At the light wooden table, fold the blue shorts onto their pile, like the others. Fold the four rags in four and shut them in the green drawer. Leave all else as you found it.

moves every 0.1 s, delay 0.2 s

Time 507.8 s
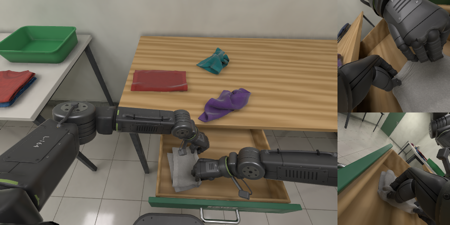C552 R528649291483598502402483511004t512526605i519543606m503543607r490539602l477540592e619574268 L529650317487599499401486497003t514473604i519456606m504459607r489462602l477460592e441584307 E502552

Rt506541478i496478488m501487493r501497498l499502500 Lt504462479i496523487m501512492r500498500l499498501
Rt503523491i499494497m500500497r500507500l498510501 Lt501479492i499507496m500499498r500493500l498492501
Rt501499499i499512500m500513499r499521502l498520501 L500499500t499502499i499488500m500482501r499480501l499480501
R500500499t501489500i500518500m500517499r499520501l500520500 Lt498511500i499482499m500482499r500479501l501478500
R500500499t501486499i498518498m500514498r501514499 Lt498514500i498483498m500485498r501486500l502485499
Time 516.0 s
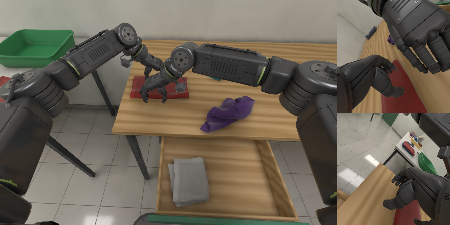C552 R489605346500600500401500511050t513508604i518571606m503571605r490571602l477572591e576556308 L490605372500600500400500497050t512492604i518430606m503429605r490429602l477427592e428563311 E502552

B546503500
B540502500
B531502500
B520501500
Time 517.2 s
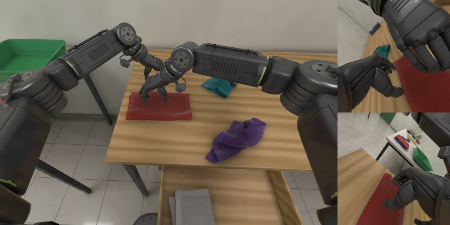C552 R489605346500600500401500511050t513508604i518571606m503571605r490571602l477572591e576556307 L489605372500600500400500497050t512492604i518430606m503429605r490429602l477427592e427563310 E502552

R502504498 L502504498
R504510499 L503509498
R506516499 L505516498
R507519499 L505518498
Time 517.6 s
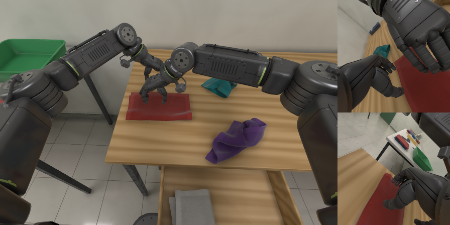C552 R489606346500600500401500511050t513508604i518571606m503571605r490571602l477572591e576556308 L490606372500600500400500497050t512492604i518430606m503429605r490429602l477427592e428564311 E502552

R507521498 L505522498
R506523498 L504524498
R504524499 L503525498
R502525499 L503525498
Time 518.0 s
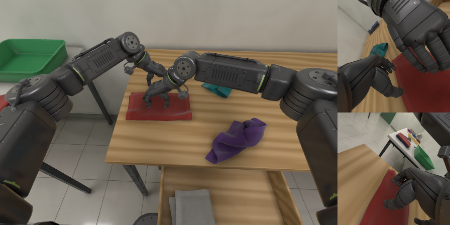C552 R491613346500600500401500511050t513508604i518571606m503571605r490571602l477572591e578561307 L492613372500600500400500497050t512492604i518430606m503429605r490429602l477427592e429567310 E502552

R500524499 L501523499
R500522499 L500522499
R500519499e495508500 L500518499
R501516498 L500515498
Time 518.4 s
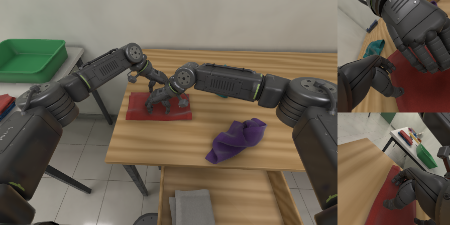C552 R492622346500600500401500511050t513508604i518571606m503571605r490571602l477572591e577566306 L492622372500600500400500497050t512492604i518430606m503429605r490429602l477427592e431572310 E502552

R501510499 L500509498
hold
hold
hold
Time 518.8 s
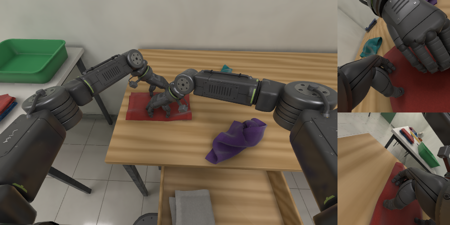C552 R492626346500600500401500511050t513508604i518571606m503571605r490571602l477572591e576567306 L492626372500600500400500497050t512492604i518430606m503429605r490429602l477427592e432574309 E502552

R500501499i499499499 L500501499
L500502499t501501501i499500500
R500501499
Rm500499499
hold
Rm500499500 L500501499
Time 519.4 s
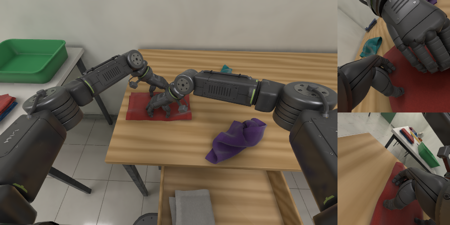C552 R492627346500600500401500511049t513508604i517570605m503571605r490571602l477572591e576567306 L492627372500600500400500497049t512491605i517430606m503429605r490429602l477427592e433574310 E502552

Rt500499501i500500501 Lm500500501
hold
R500501499 L500502499i500499499
R500502499t500499500 Lt502502499
Rt500502500i500498500m500499500r500495500l500496500 L500503499
Rt501511499i500494500m500497500r500494500l500495500
Rt501520497i500490499m500495499 Lm501499500
Ri500490499m500494500r500496500l500497500 Li500499501
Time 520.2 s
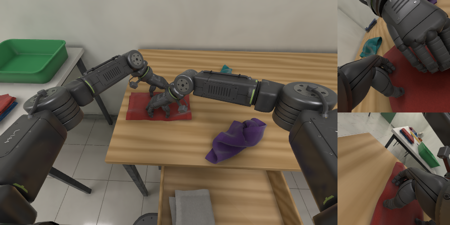C552 R492627346500600500401500511047t512510605i517569606m503570605r490567602l477569592e576568306 L492627372500600500400500497050t513492604i518430605m503430606r490429602l477427592e433574310 E502552

Rt501511498i500491499m500493500r500493500l500493500
Rt500502499m500493500r500492500l500491500
R501502499t500497501i500496500r500492500l500492500 Lt501501501m500499500
Rt500497501l500495500
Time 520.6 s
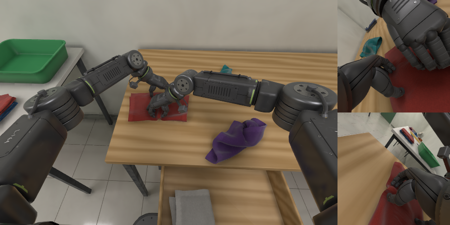C552 R492627346500600500401500511023t513525603i517560605m503562605r490560602l477562592e576568306 L492627372501600500400501497050t513492604i518430605m504430605r490429602l477427592e433574310 E502552

R501503499t500497501r500497500l500497500
Rm500498501r500497500l500497500 Lt500501500
Rt500497501
hold
Rm500498500
Rr500499500l500499500
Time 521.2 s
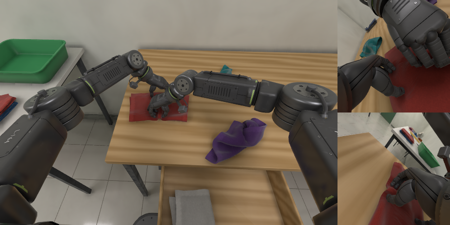C552 R492627346499600501401499511024t512522604i517559605m503559605r490553602l477555592e576568306 L492627372500600500400500497050t513492604i518430605m504429605r490429602l477427592e433574310 E502552

Rt501505499i500495499m500496499 Lt500496500i500504500m500504500r500504500l500505500
Rt502519494i500488497m501492498 Lt500495500i500505500m500505500r500505500
Rt504532486i500481494m501489497r500499500 Lr500505500l500505500
Rt505535481i500480492m501488496r500499500l500499500 Lt499495500i500505500m500505500r500505500l500504500
Rt505528484i499481493m500490497r500497500l500497500 Li500505500m500505500r500505500l500505500
Rt505527484i499480492m500490496 Lt499496500i500505500m500505500r500505500l500505500
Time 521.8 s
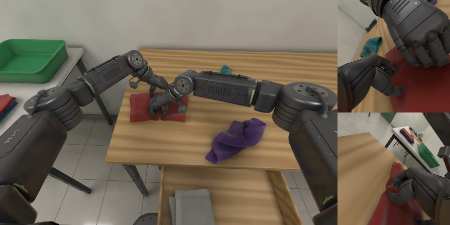C552 R492627346499600501401499511008t513533601i518553604m504554604r490552602l477554592e576568306 L492627372500600500400500497044t513489605i518433605m504433605r490434602l477433592e433574310 E502552

Rt505527484m500489496r500497500l500497500 Lt499495500i500505500m500505500r500505500l500505500
Rt506529483i501478492m500489496r500496500l500497500 Li500505500m500505500r500505500l500505500
Lt499495500i500506500m500505500r500505500l500505500
Ri500478491m501489496l500498500 Lt499495500i500506500m500505500r500505500l500505500
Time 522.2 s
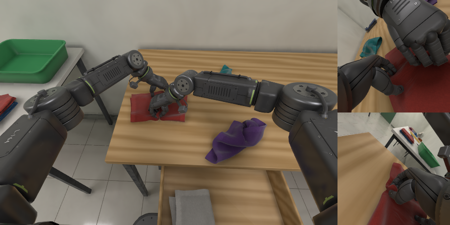C552 R492627346499600501401499511006t513534601i518553604m503552604r490550602l477551592e576568306 L492627372500600500400500497036t514486605i518437606m504438605r490440602l477439592e433574310 E502552

Rt507531482i504477491m501488496r500497500l500498500 Lt499494500i500506500m500505500r500505500l500505500
Rt506531481r500497499l500498500 Lt499494500i500506500m500505501r500505500l500505500
Rt505532481i499476490r500496499l500498500 Lt499494499i500507499m500505500r500505500l500505500
Rt506532480m501488495l500498500 Lt499493500i500507500m500505500r500505500l500505500
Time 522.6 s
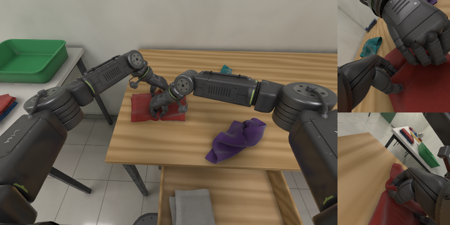C552 R492627346499600501401499511005t513533602i517552605m503550605r490548603l477548592e576568306 L492627372500600500400500497027t514483605i518443606m504444605r490446602l477445592e433574310 E502552

Rt506533480 Lt499493500i500507500m500506500r500505500l500505500
Ri501475489m502488494r500497500l500498500 Lt499493500i500506500m500505500r500506500l500506500
Lt499496499i500508499m500506500r500506500l500506500
Rt506534479m501487494r500496499 Li500509499m500506499r500506500l500506500
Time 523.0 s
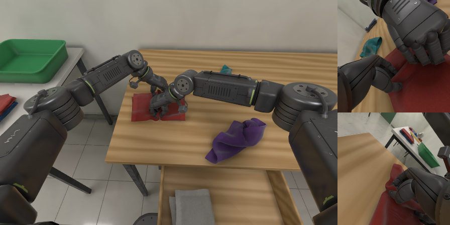C552 R492627346499600500401499511005t512533602i516552605m503550605r489547603l477546592e576568306 L492627372500600500400500497018t514480606i518449606m504449606r490452603l477451592e433574310 E502552

Rl500499500 Lm500507499r500506499l501506500
Lt499496499i499503499m500507499r500506499
Ri500475488l500499500 Lm500507499
Rm501487494 Lm500505499
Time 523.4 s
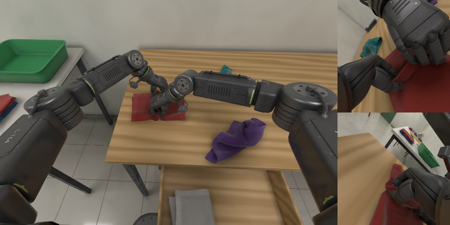C552 R492627346499600501401499511005t512533603i516551606m503549605r489546603l477545592e576568306 L492627372500600500400500497015t513481605i518453607m503454606r489458603l476459592e433574310 E502552

Lt500481495i499511496m500504497
Rt506535478 Lt502466488i498520492m501508495
Ri498475488r501497499l500499500 Lt504455477i498526487m501512493
hold
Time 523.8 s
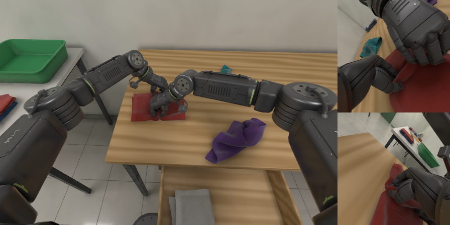C552 R492627346499600501401499511004t513532603i518551606m502549605r489545603l477544592e576568306 L492627372500600500400500497009t515478605i517456606m503457605r489461602l477460592e433574310 E502552

Lt504460478i497524487m500512494
Lt504461477i497525486m500513493
Lt504460477
Li497526486m500514493
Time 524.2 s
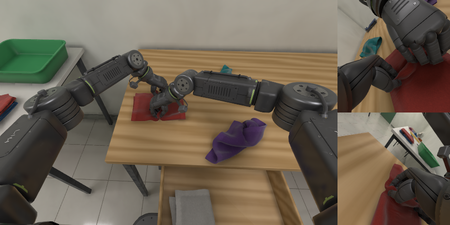C552 R492627346499600501401499511004t513532603i518551606m502548605r489545603l477544592e576568306 L492627372500600500400500497004t515474604i518457606m505457605r489461602l477460592e433574310 E502552

Lt504459477i496526485
Lt504459476
Lt504458476i496526485m501514492
hold
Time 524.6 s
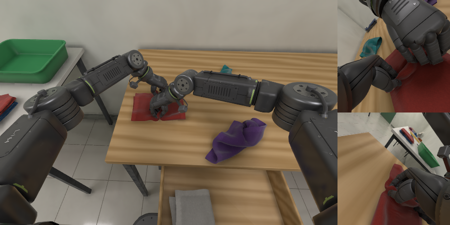C552 R492627346499600501401499511004t513532603i518551606m502548605r489545603l477544592e576568306 L492627372500600500400500497004t515474604i518458606m504458606r489461602l477460592e433574310 E502552

R501501498 L499500499
R500495498 L499494499
R500488498 L500487499
R500480498 L500479499
R500474498i498475488 L500473499e497485504
R500470498r500496499 L500469498
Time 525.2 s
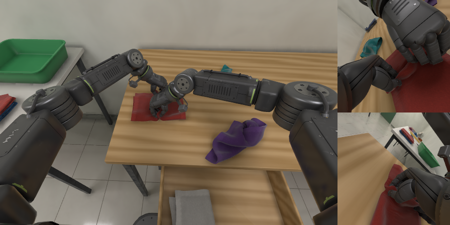C552 R492625346500600500401500511004t513532603i518550606m502548605r489545603l477544592e577566306 L492624372500600500400500497004t515474604i518457606m504458606r489461602l477460592e432573309 E502552

R500468498m502488494 L500467498
R501465498 L501464498
R501462496e504479501 L502461497
R502458493t506536477m501487494e506476500 L503458494
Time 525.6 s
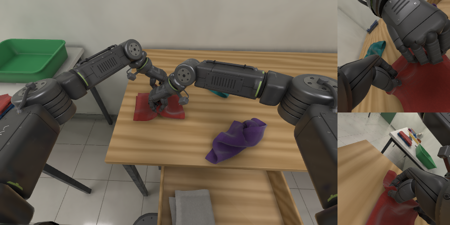C552 R492614346500600500401500511004t513532603i518550606m502548605r489544603l477544592e578561306 L492614371500600500400500497004t515474604i518457606m504459606r489461602l477460592e429567310 E502552

R504457490 L505456491
R506457488l500499500 L506456488
R507461486t506537477i499475488 L508459486e495476501
R508466485r501497499 L509465485e495473501
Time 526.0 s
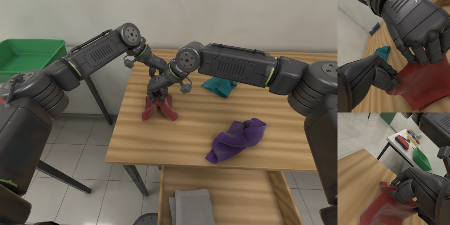C552 R493600343500600500401500511004t513532603i517550606m500547605r489544603l477544592e581552306 L493600369500600500400500497004t515474604i518457606m504458606r489461602l477460592e427561311 E502552

R509473483l500499500 L510471484
R511478481i499474488r501497499 L511477481
R513481478 L514480479
R516483475t507538476i499474487m504487494l500499500 L517483475
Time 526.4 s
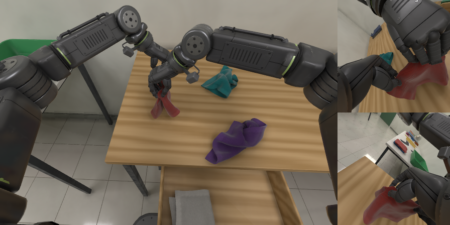C552 R495589339500600500401500511004t512532603i517550606m500547605r489544603l477543592e586547304 L497589365500600500400500497004t515474604i518457606m504458606r489461602l477460592e424553311 E502552

R519485472i498474487r500496499 L519484473
R521487470e524490485 L520486470
R522488469l500499500 L521488469
R522491468m501486493r502492496 L522490469
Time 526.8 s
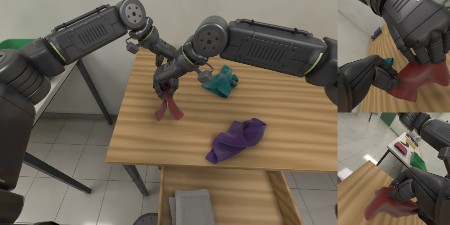C552 R501583330500600501401499511004t513531604i518549606m503547606r489543603l477542592e594544299 L502583356500600500400500497004t515474604i518457606m504458606r489461602l477460592e423551310 E502552

R522493469t505539475i497474487 L522492469
R521495470 L521494471
R520496472 L519495473e506494502
R517497475499500499500 L517497475e504493501
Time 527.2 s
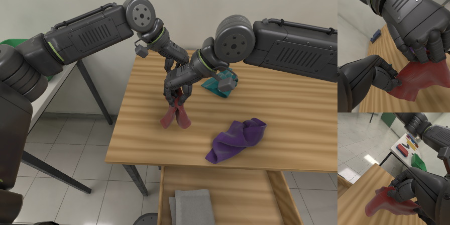C552 R509580320499600501401499511003t514531604i518549606m504546606r489541602l478541592e603542293 L510580346500600500400500497004t515474604i518457606m504458606r489461602l477460592e424549311 E502552

R514499480 L513498480
R508499487 L508499488
hold
Ri497474487
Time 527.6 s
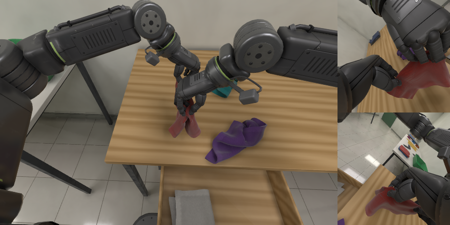C552 R515579312500600500401500511003t514531604i518549606m504546606r489541602l478541592e608542288 L515579338500600500400500497004t515474604i518457606m504459606r489461602l477460592e425547311 E502552

hold
hold
Ri497474487
B498498500
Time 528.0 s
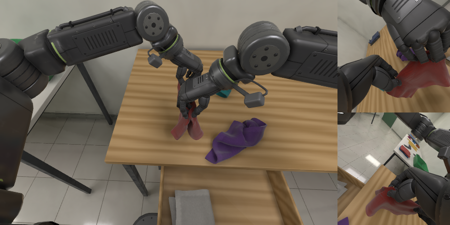C552 R515579311500600500401500511003t514531604i519549606m504546606r489541602l478541592e608542287 L516579337500600500400500497004t515474604i518457606m504458606r489461602l477460592e425547311 E502552

Rt505540475 B495491500
B490481500
Rl499499500 B485472500
B479464500
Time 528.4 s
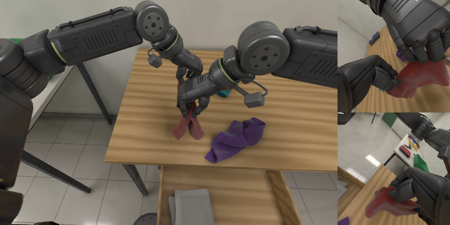C552 R516579311501600500401501511003t513531604i518549606m504546606r489541602l478541592e611542286 L516579337500600500400500497004t515474604i518457606m504458606r489461602l477460592e427547310 E502552

Ri497473486 B475456499
B472450499
B469445500
L501499500 B467441500
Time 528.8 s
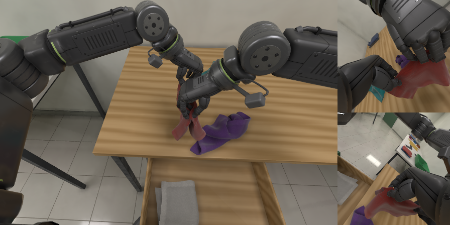C552 R515579311500600500401500510003t513531604i518549606m504546606r489541602l477540592e612542286 L516579337500600500400500497004t515474604i518457606m504458606r489461602l477460592e428547309 E502552

B466439500
B466439499
B466440499
B467442499
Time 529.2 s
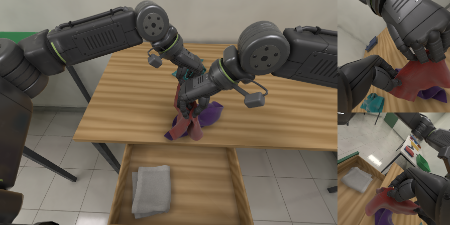C552 R515579311500600500401500511003t513531604i518549606m504546606r489541602l477540592e611542286 L516579337500600500400500497004t515474604i518457606m504458606r489461602l477460592e428547309 E502552

B469445500
B472450500
B476457500
B481465499
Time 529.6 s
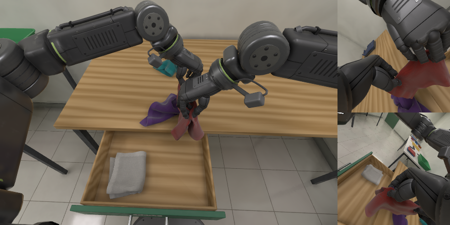C552 R515579311500600500401500511003t513531604i518549606m504546606r489541602l477540592e610542286 L516579337500600500400500497004t515474604i518457606m504458606r489461602l477460592e427547310 E502552

B485474500
B490482500
hold
hold
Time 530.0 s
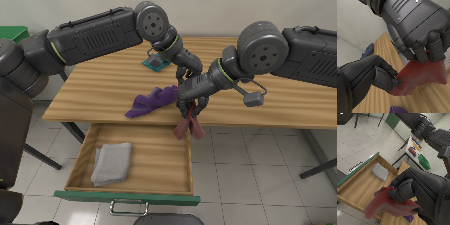C552 R515579311500600500401500511003t513531604i518549606m504546606r489541602l477540592e608542288 L516579337500600500400500497004t515474604i518457606m504458606r489461602l477460592e424547311 E502552

hold
hold
hold
hold
